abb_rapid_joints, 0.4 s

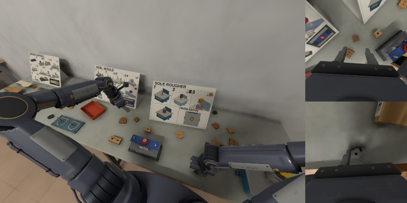R joints 21 36 36 142 103 -41 84, 272 -159 18, 0 0 -100, -2 -100 0, 35. L joints 71 26 67 101 148 -57 -43, 456 335 178, 24 -25 -94, -72 -70 0, 58. Torso joints 514. Base. Camera 50 25 711, 67 21 -71, 30 -95 0
T_ROB_R: MoveAbsJ [21.3,36.3,35.5,141.6,103.3,-41.3,84.0], vmax, fine, tool0;
T_ROB_R: g_MoveTo 34.5;
T_ROB_L: MoveAbsJ [71.3,25.8,66.7,100.8,148.0,-56.6,-42.9], vmax, fine, tool0;
T_ROB_L: g_MoveTo 57.8;
Set_torso [514.5];
Set_base [0.0,0.0,0.0];

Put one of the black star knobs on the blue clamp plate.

T_ROB_R: MoveAbsJ [21.5,35.0,36.6,141.7,105.5,-41.6,82.6], vmax, fine, tool0;
T_ROB_R: g_MoveTo 0.2;
T_ROB_L: MoveAbsJ [71.3,25.8,66.8,100.9,148.0,-56.6,-42.9], vmax, fine, tool0;
Set_base [0.1,-0.1,0.0];
